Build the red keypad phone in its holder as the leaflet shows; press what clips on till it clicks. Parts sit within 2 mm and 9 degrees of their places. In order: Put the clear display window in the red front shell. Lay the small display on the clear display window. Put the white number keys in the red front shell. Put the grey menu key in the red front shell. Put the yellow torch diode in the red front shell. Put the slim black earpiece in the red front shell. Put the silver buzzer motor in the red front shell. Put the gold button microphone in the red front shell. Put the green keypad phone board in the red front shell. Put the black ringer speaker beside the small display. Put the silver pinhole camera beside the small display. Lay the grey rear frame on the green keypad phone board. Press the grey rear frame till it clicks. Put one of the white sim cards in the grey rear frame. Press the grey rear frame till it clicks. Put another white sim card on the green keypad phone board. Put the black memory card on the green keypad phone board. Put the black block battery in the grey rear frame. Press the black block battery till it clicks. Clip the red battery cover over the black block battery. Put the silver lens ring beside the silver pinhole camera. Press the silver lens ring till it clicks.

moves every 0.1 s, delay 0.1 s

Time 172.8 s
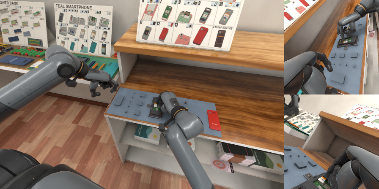C546 R520618351473577558494439579000t523544581i523547624m506544575r487540567e561626224 L457602348499600499414499448025t517482608i527425609m506456575r487460567e382575271

R499504498503511507500e472504484
R499503499502507505500e482502490
R500501500501503502500
hold
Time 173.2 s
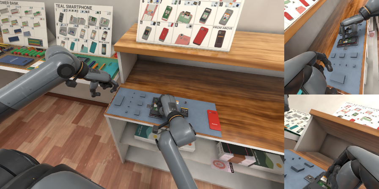C546 R519619350474573563507436577000t523544581i523547624m506544575r487540567e554627220 L458602348499600499414499448025t517482608i527425609m506456575r487460567e382575271

hold
hold
R499501500e504500500
R499502500e506500500
R500503500e507500500
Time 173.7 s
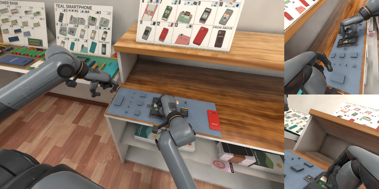C546 R519620350474573563507436577000t523544581i523547624m506544575r487540567e555627220 L458602348499600499414499448025t517482608i527425609m506456575r487460567e382575271

Re507500500
hold
hold
hold
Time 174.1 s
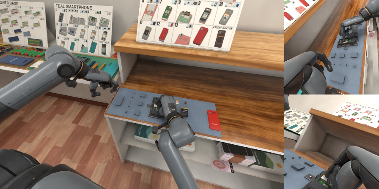C546 R519620350474573563507436577000t523544581i523547624m506544575r487540567e556627220 L457602348499600499414499448025t517482608i527425609m506456575r487460567e382575271

R500501500i500498499
hold
R500502500
Ri500499500
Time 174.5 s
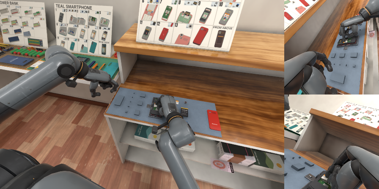C546 R519620350474573563507436577000t523544581i523547623m506544575r487540567e556627220 L457602348499600499414499448025t517482608i527425609m506456575r487460567e382575271

hold
hold
Ri500499500
Ri500499500
